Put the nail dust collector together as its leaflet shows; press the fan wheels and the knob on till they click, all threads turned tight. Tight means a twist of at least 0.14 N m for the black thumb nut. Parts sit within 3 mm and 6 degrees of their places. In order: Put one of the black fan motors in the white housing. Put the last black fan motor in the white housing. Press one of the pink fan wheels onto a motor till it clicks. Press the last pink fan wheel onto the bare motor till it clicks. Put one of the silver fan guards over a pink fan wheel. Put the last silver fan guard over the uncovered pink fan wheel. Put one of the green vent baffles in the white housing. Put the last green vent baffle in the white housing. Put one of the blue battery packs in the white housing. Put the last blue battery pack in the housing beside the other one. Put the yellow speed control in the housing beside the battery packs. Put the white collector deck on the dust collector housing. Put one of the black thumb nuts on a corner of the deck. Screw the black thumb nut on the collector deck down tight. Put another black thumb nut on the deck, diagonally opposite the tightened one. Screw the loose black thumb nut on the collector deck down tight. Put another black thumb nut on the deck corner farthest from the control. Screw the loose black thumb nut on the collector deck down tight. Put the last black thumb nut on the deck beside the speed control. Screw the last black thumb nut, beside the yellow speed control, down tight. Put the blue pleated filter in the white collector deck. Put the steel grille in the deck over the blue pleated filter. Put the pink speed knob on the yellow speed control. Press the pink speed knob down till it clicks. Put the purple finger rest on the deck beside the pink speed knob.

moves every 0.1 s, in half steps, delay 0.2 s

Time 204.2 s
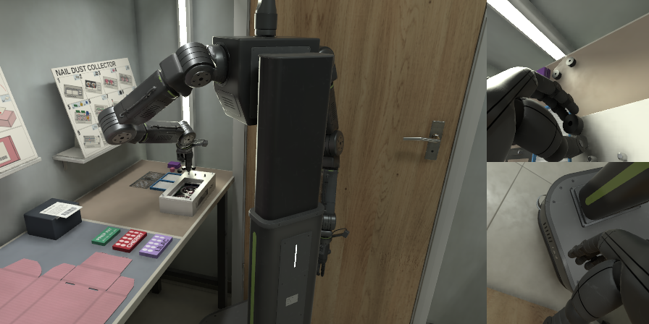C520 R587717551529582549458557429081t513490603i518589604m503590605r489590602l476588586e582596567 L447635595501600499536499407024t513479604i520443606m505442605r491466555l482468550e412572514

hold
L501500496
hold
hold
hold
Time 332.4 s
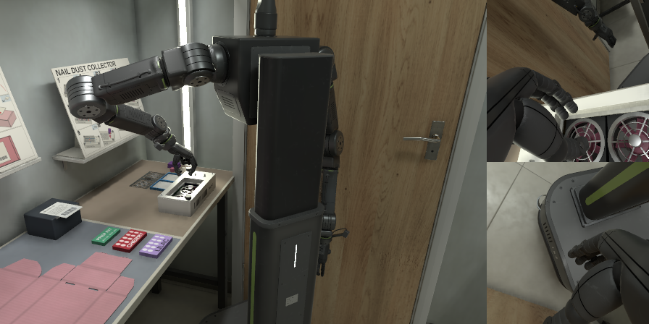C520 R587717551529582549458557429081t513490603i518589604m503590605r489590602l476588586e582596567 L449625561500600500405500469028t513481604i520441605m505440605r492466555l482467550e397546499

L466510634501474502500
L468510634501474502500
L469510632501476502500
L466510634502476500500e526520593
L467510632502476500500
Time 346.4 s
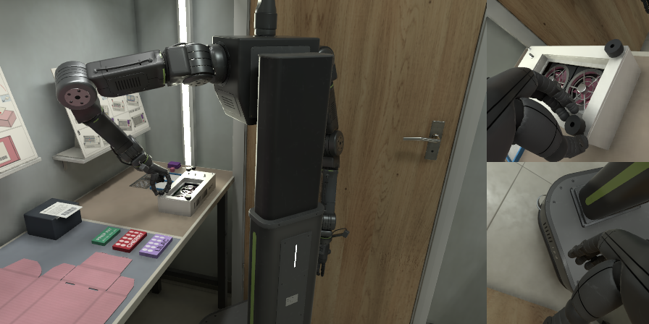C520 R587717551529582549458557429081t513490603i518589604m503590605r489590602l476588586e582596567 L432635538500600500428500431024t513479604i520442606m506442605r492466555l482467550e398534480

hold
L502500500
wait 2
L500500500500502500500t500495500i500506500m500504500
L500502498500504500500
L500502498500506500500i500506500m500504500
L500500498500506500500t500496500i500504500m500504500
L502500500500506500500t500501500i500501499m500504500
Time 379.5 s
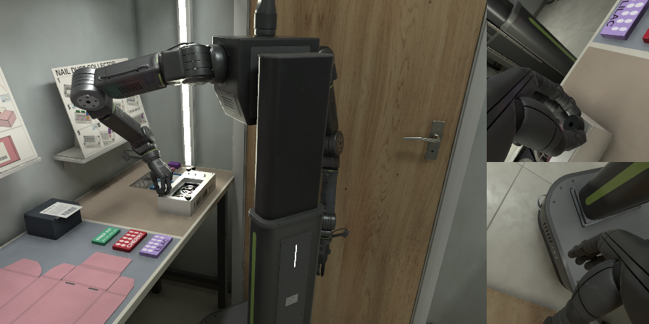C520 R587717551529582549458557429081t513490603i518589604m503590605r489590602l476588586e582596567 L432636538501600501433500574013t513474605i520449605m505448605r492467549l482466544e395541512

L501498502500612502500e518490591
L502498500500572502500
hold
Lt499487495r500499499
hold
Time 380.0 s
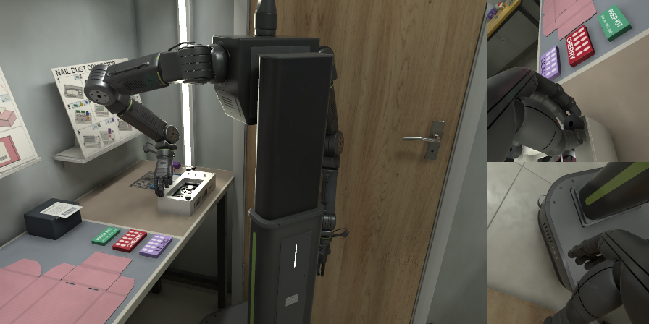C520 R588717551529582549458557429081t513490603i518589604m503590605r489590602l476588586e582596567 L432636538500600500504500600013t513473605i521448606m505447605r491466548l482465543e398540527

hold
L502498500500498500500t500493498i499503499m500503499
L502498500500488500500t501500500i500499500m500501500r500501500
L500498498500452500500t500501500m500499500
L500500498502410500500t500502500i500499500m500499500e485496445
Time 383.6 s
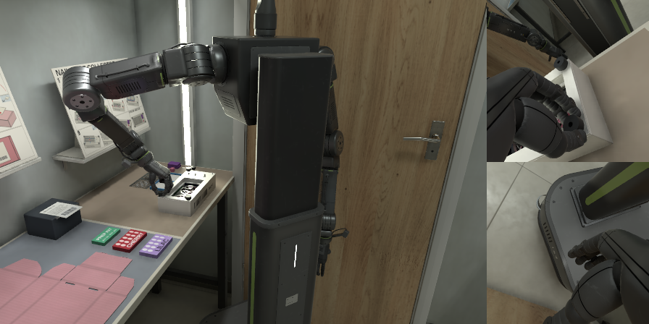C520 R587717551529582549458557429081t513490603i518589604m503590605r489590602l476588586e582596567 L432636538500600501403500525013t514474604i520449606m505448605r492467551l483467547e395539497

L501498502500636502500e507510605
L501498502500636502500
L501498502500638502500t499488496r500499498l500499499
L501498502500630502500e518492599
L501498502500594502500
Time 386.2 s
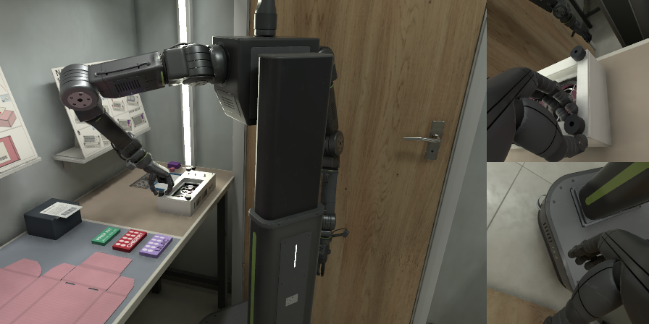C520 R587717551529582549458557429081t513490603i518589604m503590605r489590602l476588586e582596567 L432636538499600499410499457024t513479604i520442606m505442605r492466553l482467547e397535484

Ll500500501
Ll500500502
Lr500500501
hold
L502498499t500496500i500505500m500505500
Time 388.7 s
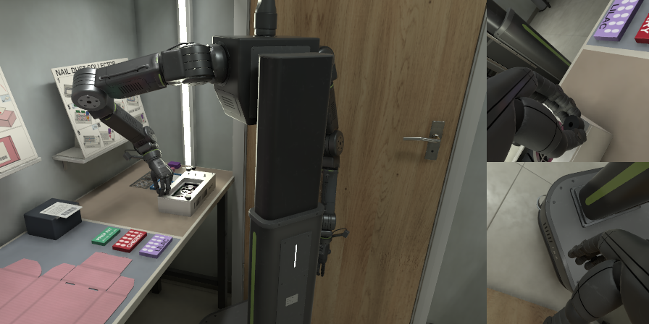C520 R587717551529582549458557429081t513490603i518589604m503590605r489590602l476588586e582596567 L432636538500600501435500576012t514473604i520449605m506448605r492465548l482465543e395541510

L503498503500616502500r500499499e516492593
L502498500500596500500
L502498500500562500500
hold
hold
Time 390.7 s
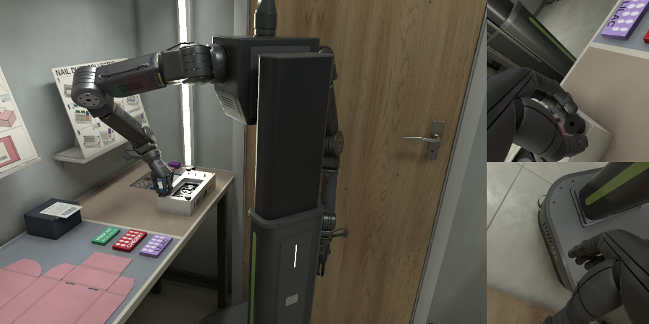C520 R587717551529582549458557429081t513490603i518589604m503590605r489590602l476588586e582596567 L432636538499600500409499542024t513479604i520441605m505442605r492466553l482467547e395539503

L501498496502362499500e512478402
L501498496502362500500l500500501
L500498498502370500500r500500501l500500501
L502496499502408499500l500500501
L504496499502450499500l501500502
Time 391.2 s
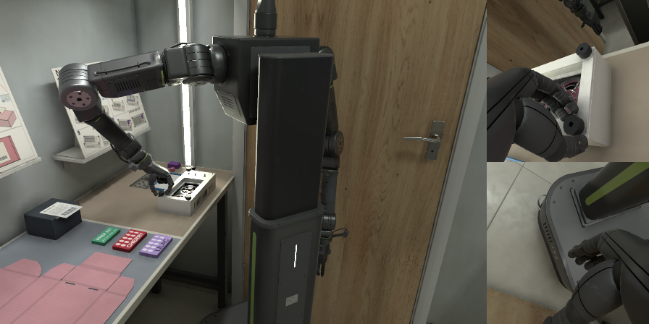C520 R587717551529582549458557429081t513490603i518589604m503590605r489590602l476588586e582596567 L432636538499600499415498448024t513479604i520442605m505442605r492466555l482467548e397535484

hold
hold
hold
hold
L500500500500502500500t500496500i500504500m500505500
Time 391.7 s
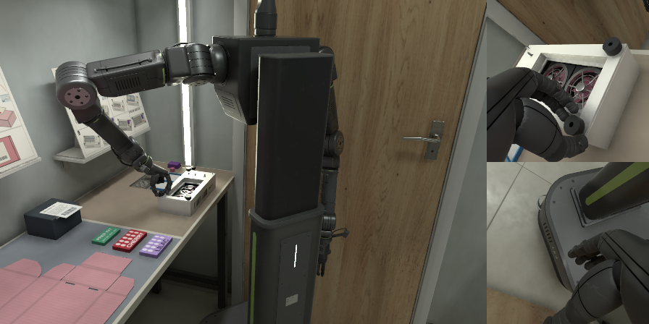C520 R587717551529582549458557429081t513490603i518589604m503590605r489590602l476588586e582596567 L432636538500600500428500430024t513479604i520442605m505442605r492466556l483467550e398534481

L500500500500504500500
L500500500500506500500t500496500i500504500m500505500
L502500500500506500500t500497500i500504500m500505500
L502500500500508500500t500501500i500504500m501500500
L502500500500508500500i500504500m500499499
L500500498500508500500t500495499i499501500m500504499
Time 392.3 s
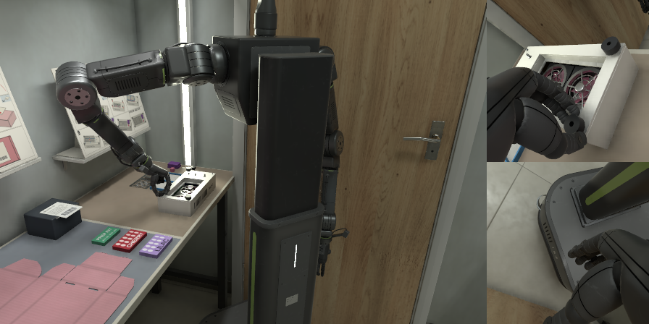C520 R587717551529582549458557429081t513490603i518589604m503590605r489590602l476588586e582596567 L432636538500600500426500433016t513476604i520447605m505447606r492466556l483467550e397534481

L500500498500510500500t501484496i499505498m499509497r500500498l500500498
L500500498500528500500t501484495
L500500500500550500500t501483494i499508497m500509496r500500497l500500498
L500500500500566500500t500483494m500510496l500500498
L502498500500572500500r500500498
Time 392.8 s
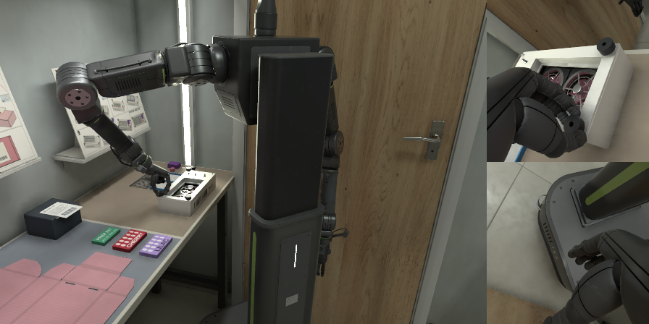C520 R587717551529582549458557429081t513490603i518589604m503590605r489590602l476588586e582596567 L432636538500600500419500442013t514474604i520448605m505448605r492466554l482467548e397535483

L500498500500564500500t500481493i498509497m499511495r500500498l500500498
L500498500500556500500t501478491i498510496m499512494r500500498
L500500500500550500500t501477491i498511496m499513494r500500498l500499498
L502500500500548500500t501476490r500500498
L502498500500548502500r500500498l500499498
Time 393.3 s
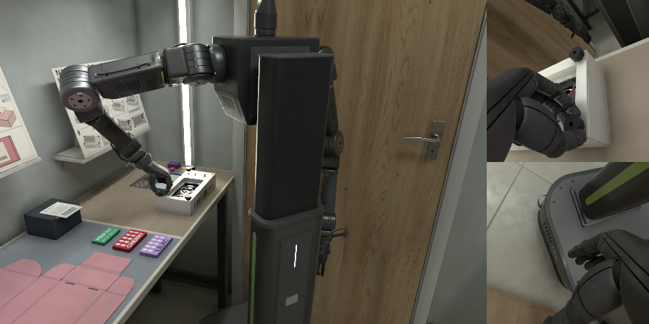C520 R587717551529582549458557429081t513490603i518589604m503590605r489590602l476588586e582596567 L432636538500600500401500484012t514473604i520449605m505448605r492466551l482467546e396538490

L502498500500546502500m500513494r499499498
L501498502500546502500
L501498502500546500500
L501498502500546500500
L502500500500546500500t499477490r500499499l500499499e498504541
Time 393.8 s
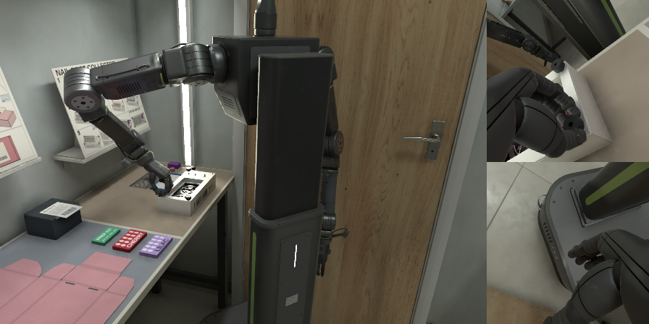C520 R587717551529582549458557429081t513490603i518589604m503590605r489590602l476588586e582596567 L432636538500600500402500518012t514473604i520449605m504449605r491465548l482465544e395540496

L502498500500546500500
L502498500500548500500
L502498500500548502500
L501498502500546502500
L501498502500546502500
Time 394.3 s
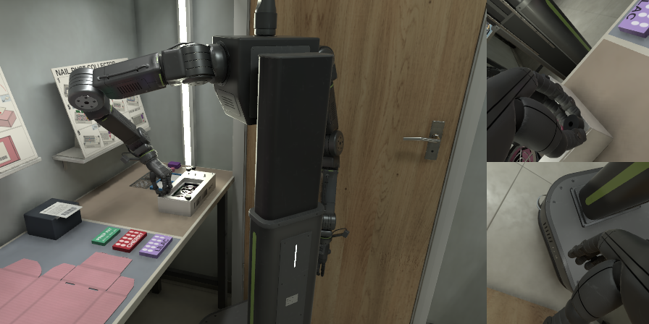C520 R587717551529582549458557429081t513490603i518589604m503590605r489590602l476588586e582596566 L432636538501600500413500549012t514473604i520449605m504449605r491465547l482464543e395541504

L502500500500546500500
L502500500500546500500
L502498500500546500500
L502498500500546500500t498477491m501514493r500499500
L502498500500548500500e503500536
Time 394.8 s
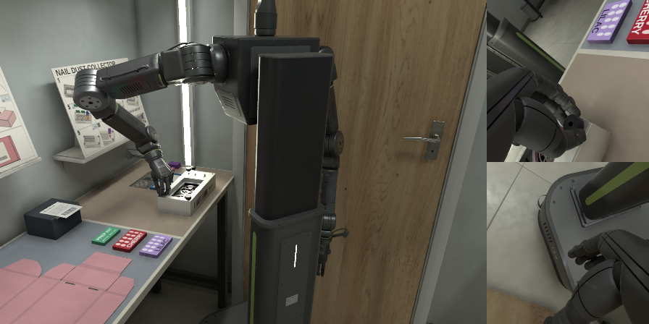C520 R587717551529582549458557429081t513490603i518589604m503590605r489590602l476588586e582596566 L432636538500600500434500575012t514473604i520449605m504448605r491465547l482464543e395542510

L502498500500548502500
L502498500500546502500
L501500502500546502500
L501500502500546500500t502477490
L502498500500546500500e506498533
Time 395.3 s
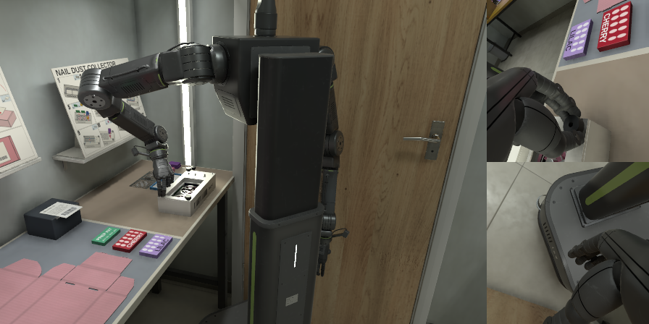C520 R587717551529582549458557429081t513490603i518589604m503590605r489590602l476588586e582596567 L432636538500600500463500593012t510473604i520450605m507447605r492464547l482464543e396542517

L504498501502546500500e507492539
L504498501502546500500t504477490e509486548
L504498501500544500500
L502498500500532500500
hold
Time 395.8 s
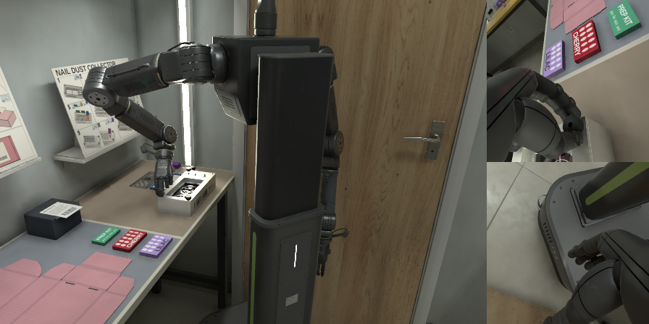C520 R587717551529582549458557429081t513490603i518589604m503590605r489590602l476588586e582596567 L432636538500600500496500600012t511473604i520450605m508447605r492464547l482464543e398541525

Lt504477491m497516492
hold
hold
L502498500500498500500t503482493i498507497m498512494
L502498500500496500500t501494498i499502499m499504498
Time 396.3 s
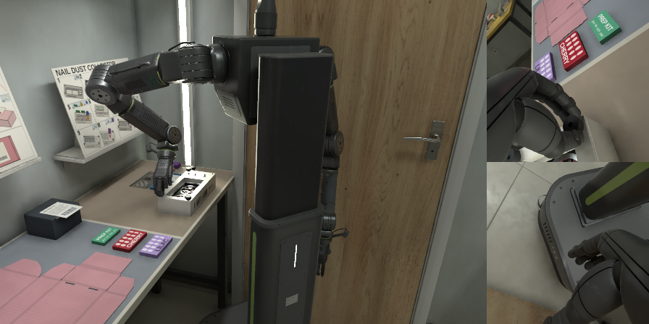C520 R587717551529582549458557429081t513490603i518589604m503590605r489590602l476588586e582596566 L432636538500600500507500600012t511473604i520450605m507447605r492464547l482464543e398541527

L502498500500494500500t500501500i500499500m501500500
L502498499500486500500t500502500m501499500
L502500499500454500500t500502500i500499500m501499500
L502500499502418500500t500502500i500498500m500498500
L500500498502390500500t500504500i500496500m500497500e484496432
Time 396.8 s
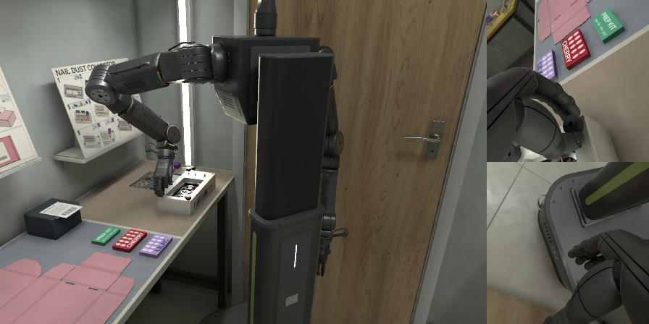C520 R588717551529582549458557429081t513490603i518589604m503590605r489590602l476588586e582596566 L432636538500600500497500600017t511475604i520447605m507444606r492464547l482464543e398541525

L500498498500380500500m500497499
L500498498500376500500
L500498498500376500500t501501500m499500500r500500502l500500502
L500498498502376500500r500502505l501502504e495488406
L501500496502376500500i500499500r500501503l501503504
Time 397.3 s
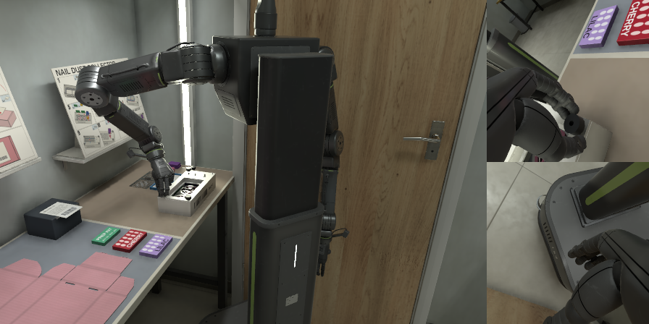C520 R587717551529582549458557429081t513490603i518589604m503590605r489590602l476588586e582596567 L432636538500600500425500566024t511479604i520443605m507441605r492464548l482464543e395540509

L501500496502376499500r500502505l500502504
L501498496500382498500m499501499r500501504l500500502
L501498496500414498500l500500502
L500498498t501500501m499500500
Lr500500501l500500501
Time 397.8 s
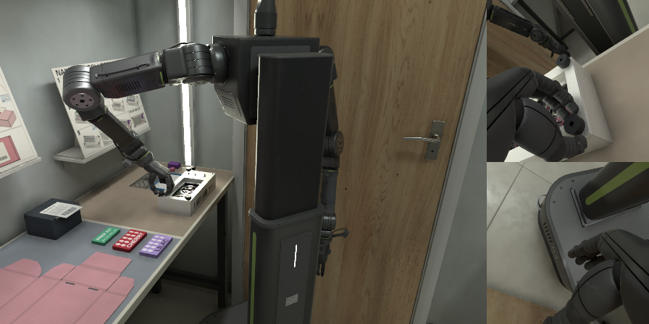C520 R587717551529582549458557429081t513490603i518589604m503590605r489590602l476588586e581596566 L432636538500600500401500488024t512479604i520442605m506443605r492466555l482467548e396537491

Ll500500501
hold
hold
L502498499500502500500t500494500i500504500m500505500
L502500499500504500500
L502500500500506500500t500494500i499504500m500505500
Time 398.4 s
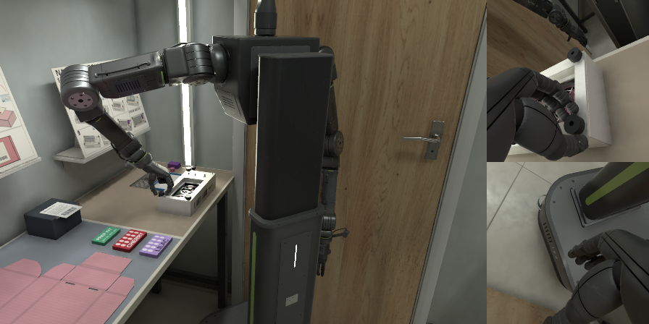C520 R587717551529582549458557429081t513490603i518589604m503590605r489590602l476588586e581596566 L432636538500600500402500481024t513479605i520442605m505442605r492466555l482467550e396537489

L502500500500508502500t500498500i499505500m500505500
L502498500500508502500t500499499m500501499
L502498500500508500500t500492497i500502499m500503498
L500500500500506500500t501481493i499506497m500507496r500500498l501500498
L500500500500508500500t502474490i498510496m500511495
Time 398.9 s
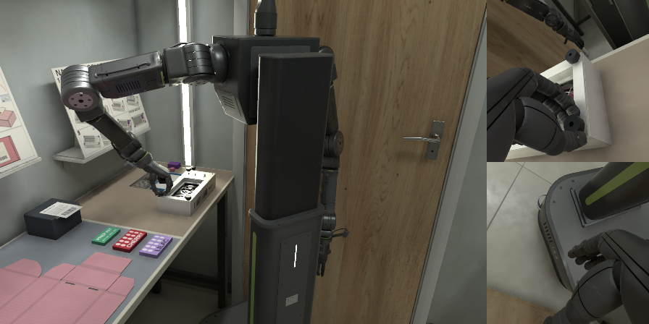C520 R588717551529582549458557429081t513490603i518589604m503590605r489590602l476588586e581596566 L432636538500600500401500485015t513475605i520447606m505447606r492466555l482467550e396537490

L502498499500520500500t501480493i499508497m500509496r500500497
L502498499500532500500i499509497l501500498e496500526
L502498499500542500500r500500498
L502498499500546500500t501480492m499510496r500500498l500500498
L502498499500546500500t502479492i498509497r500500498l500500498
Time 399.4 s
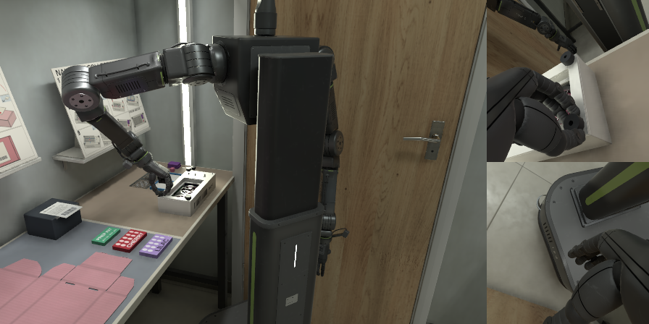C520 R587717551529582549458557429081t513490603i518589604m503590605r489590602l476588586e581596566 L432636538500600500400500498012t513472604i521448605m505447605r492466553l483467547e395538494

L502498499500546500500t502477491i498510497m499511496r500500498
L502498500500546500500t502476490i498511496m500511495r500500498l500500498
L502498500500546500500t502474489m500512495r500500498l500499498
L502498499500546502500r500499498
L502498499500546502500i497511496e499500539
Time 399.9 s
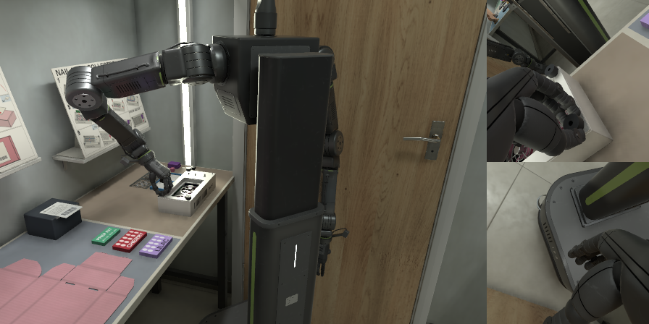C520 R587717551529582549458557429081t513490603i518589604m503590605r489590602l476588586e581596566 L432636538500600500405500531011t513472604i521448605m504448605r492467550l482467544e395539501

L502498499500548500500
L502498499500548500500
L502498499500546500500t501475489i498512496r499499499l500499499
L502498499500546502500
L502498499500546502500
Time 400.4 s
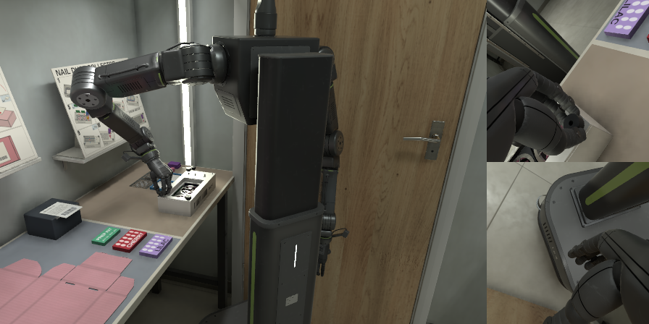C520 R587717551529582549458557429081t513490603i518589604m503590605r489590602l476588586e582596567 L432636538500600500421500561011t514472604i519447605m504448605r492466548l482466543e395540508

L502498499500546500500
L502498499500546500500
L500498498500546500500t498475489r500499500e505498538
L500498498500548500500
L500498498500546500500
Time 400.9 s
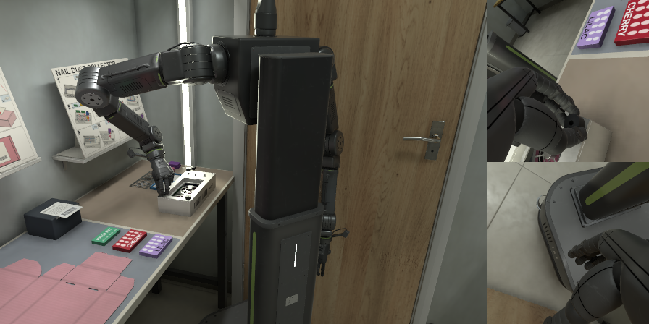C520 R588717551529582549458557429081t513490603i518589604m503590605r489590602l476588586e582596567 L432636538500600500445500584011t516472604i519447605m504449605r491465547l482465542e396541515

L500498498500538500500
L500498498500528500500t496475489i499513495m501510495
L500498498500520500500
L500498498500516500500
L499498498500516502500t495475489
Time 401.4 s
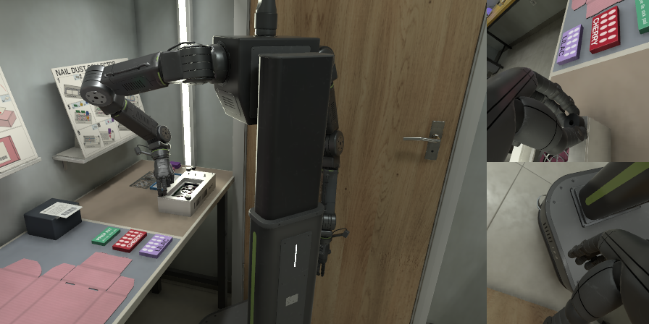C520 R588717551529582549458557429081t513490603i518589604m503590605r489590602l476588586e582596567 L432636538501600500470500595011t516472604i520447605m504449605r491464547l482465542e396541520

L499498498500516502500
L499498498500516500500
L500500498500498500500
Lt494475488
hold
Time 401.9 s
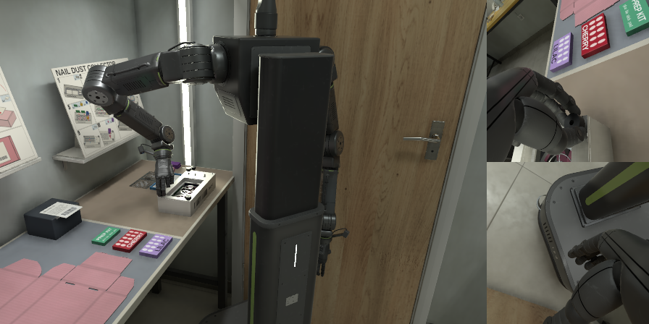C520 R588717551529582549458557429081t513490603i518589604m503590605r489590602l476588586e582596567 L432636538500600500480500598011t516472604i521448605m504449605r491464547l482465542e397541522

hold
hold
Lt494476489
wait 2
Lt496487496i499506498m500505498
Lt501500500i500500501m500501500
Lt500501500i500499500m500499500
Lt500501500i500498500m500498500
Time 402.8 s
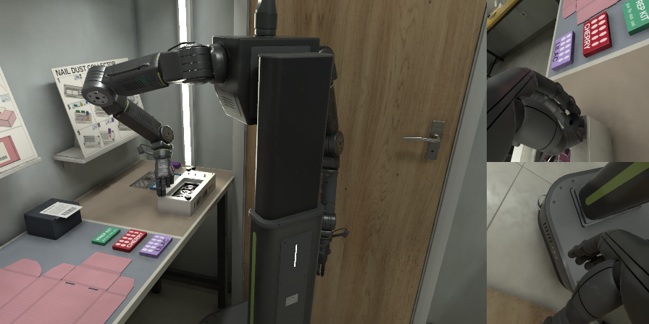C520 R587717551529582549458557429081t513490603i518589604m503590605r489590602l476588586e582596567 L432636538500600500476500597012t515472605i521447605m504449605r491464547l482465542e397541521

Lt499501499i500498499m500498499
Lt499502500i500497500m500497500
Lt498507500i500495500m501493500r500500501l500501503
Lt497507500i499497500m501493500r500502505
Lt498505500m501496500r500501504l500502505
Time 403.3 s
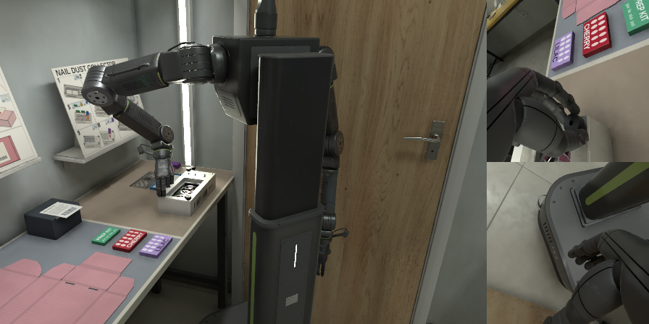C520 R587717551529582549458557429081t513490603i518589604m503590605r489590602l476588586e582596567 L432636538500600500477500597018t515475604i521444605m504445605r491464547l482465542e397541521

Lt499501500m501500500l500501503
Lt499500500r500500502
Ll501500501
Lr500500502l501500501
Lr500500502l501500501
Ll500500501
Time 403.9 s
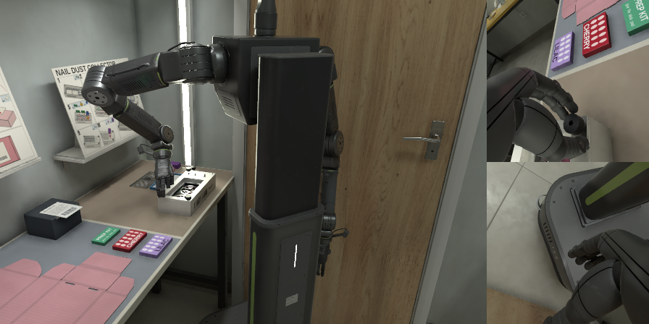C520 R587717551529582549458557429081t513490603i518589604m503590605r489590602l476588586e582596567 L432636538500600500477500597027t513481605i520441605m506441605r491466554l482467548e397541521

Ll500500502
L502494499i500499500m500499500r500500501
L502478500500496500500
L502458507500492500500
L504446517500478500500
L505444528500466500500
L508454541500456500500
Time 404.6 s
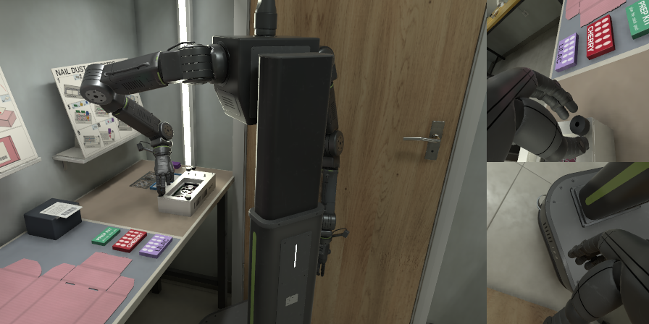C520 R587717551529582549458557429081t513490603i518589604m503590605r489590602l476588586e582596567 L432631540500600500472500596028t513481605i520441605m506440605r491466555l482467550e396538519

L510464552500452500500
L510478560500450500500
L510486566500450500500e503498519
L512494567500450500500e506502526
L512500567502452500500e507504529
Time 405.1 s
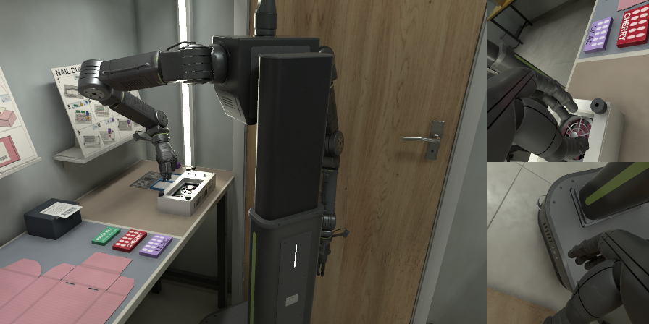C520 R587717551529582549458557429081t513490603i518589604m503590605r489590602l476588586e582596567 L434624550500600500442500581028t513481605i520441605m506440605r491466555l482467550e395536519

L512502567502452500500
L510504566502452500500
L510504566502450500500
L510504566500450498500
L512504567500450498500
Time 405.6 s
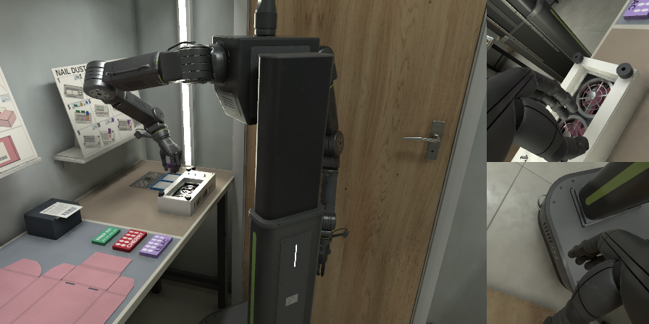C520 R588717551529582549458557429081t513490603i518589604m503590605r489590602l476588586e582596566 L436624565500600500417500556028t513481605i520441605m506440605r491466555l482467550e397538525

L512504567502452500500
L512504567502452500500
L510504566502452500500e509510521
L510504566502452500500e509506521
L510506566502450500500e510506525
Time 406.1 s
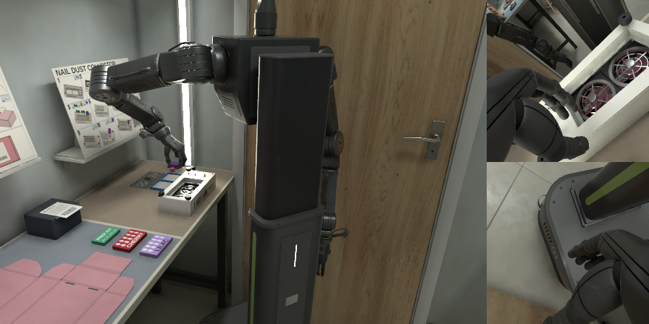C520 R587717551529582549458557429081t513490603i518589604m503590605r489590602l476588586e582596566 L438625579500600500403500524028t513481605i520441605m506440605r491466555l482467550e399541529

L512504567502450500500
L512506567502450500500
L512504567502452500500
L511504565502452500500
L510504566502452500500
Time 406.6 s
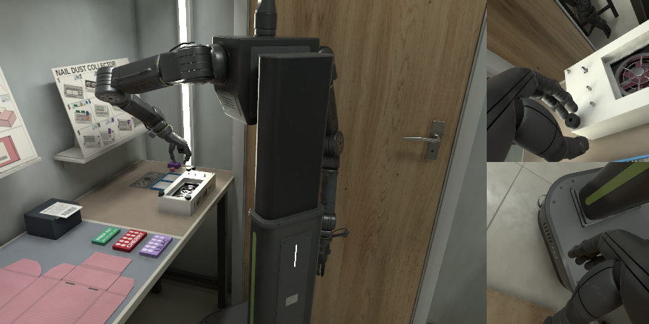C520 R587717551529582549458557429081t513490603i518589604m503590605r489590602l476588586e582596567 L440627594500600500401500489028t513481605i520441605m506440605r491466555l482467550e401543534

L510504566502450500500
L510504566502450500500
L510504566502450500500e517496537
L513504565502452500500
L512504567502452500500
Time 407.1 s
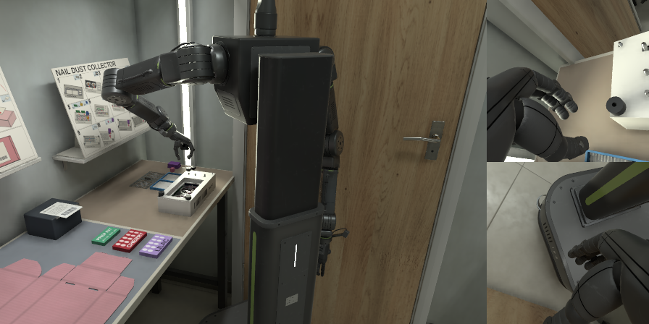C520 R588717551529582549458557429081t513490603i518589604m503590605r489590602l476588586e582596567 L442628608500600499411500455028t513481605i520441605m506440605r491466555l482467550e404544540

L511506565501452502500
L510506566501450502500
L510506566502450500500
L513510565502450500500
L511518563500452500500
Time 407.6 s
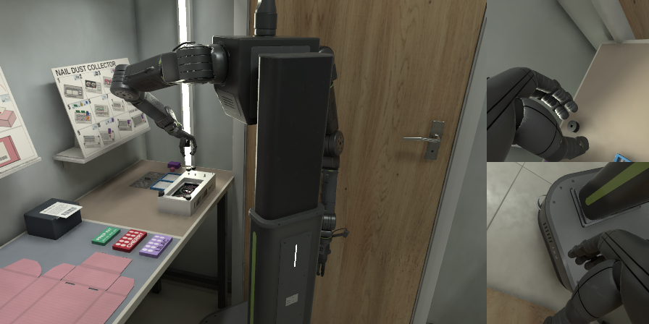C520 R588717551529582549458557429081t513490603i518589604m503590605r489590602l476588586e582596567 L444629622500600499432500427028t513481605i520441605m506440605r491466555l482467550e410541549

L510526560500452502500
L509536554501452502500
L507544545501454502500
L504550534503462503500
L501552521501474502500
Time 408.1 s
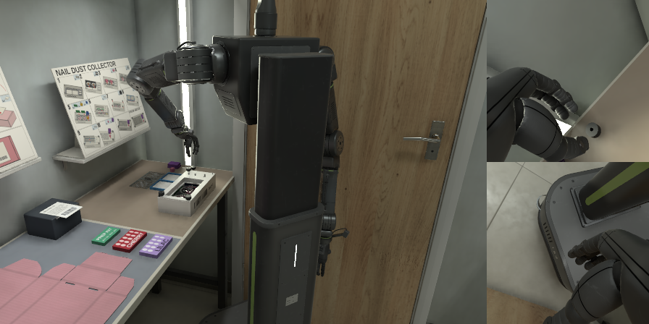C520 R588717551529582549458557429081t513490603i518589604m503590605r489590602l476588586e582596567 L446635634501600499461499408028t513481605i520440605m506440605r491466555l482467550e422538564

L500538510501486502500
hold
hold
hold
hold
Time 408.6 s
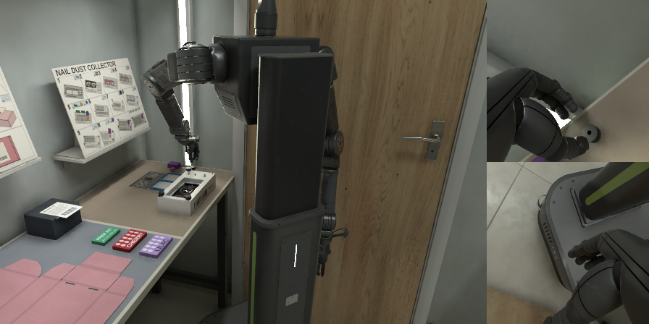C520 R588717551529582549458557429081t513490603i518589604m503590605r489590602l476588586e582596567 L446642637500600499473499404028t513481605i520440605m506440605r491466555l482467550e430542568

hold
hold
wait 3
L499512498
L499526498502500500500
L499538496
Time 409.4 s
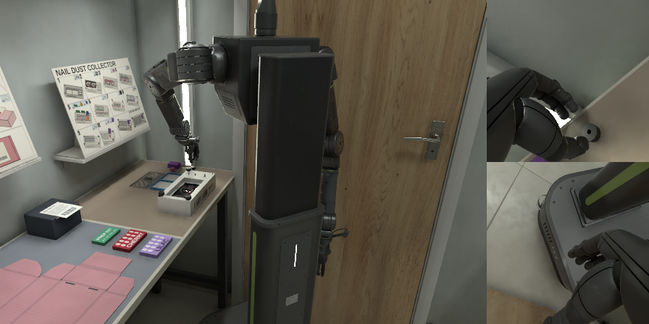C520 R588717551529582549458557429081t513490603i518589604m503590605r489590602l476588586e582596567 L446643637500600499472499404028t513481605i520440605m506440605r491466555l482467550e430542568

L499540496
L499534498
L499528498
hold
L499508496
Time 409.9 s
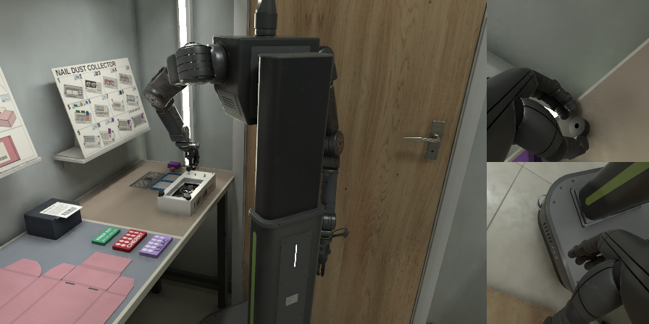C520 R588717551529582549458557429081t513490603i518589604m503590605r489590602l476588586e582596567 L446650637500600500473500404028t513481605i520440605m506440605r491466555l482467550e431553564

hold
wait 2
Lt500497500i500502500m500502500
Lt500495500i500504500m500505500
Lt500495500
Lt500495500i500504500m500505500
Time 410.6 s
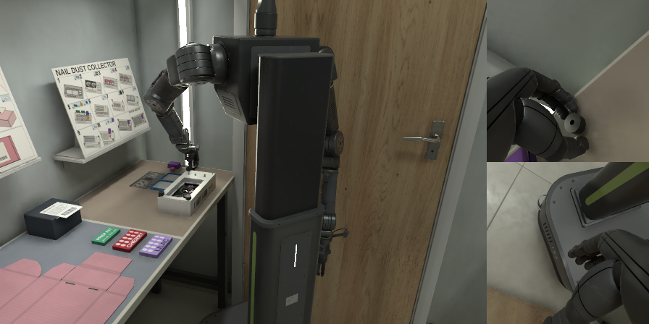C520 R588717551529582549458557429081t513490603i518589604m503590605r489590602l476588586e582596567 L446651637500600500473500404026t513479605i520441605m506441605r491466555l482467550e431555563

Lt500496500i500504500m500505500
Lt500496500i500504500m500505500
Lt500501500i500499500m500505500
Lt500495498i500501499m500501499
Lt501490497i499503499m499502498r500500498l500500498
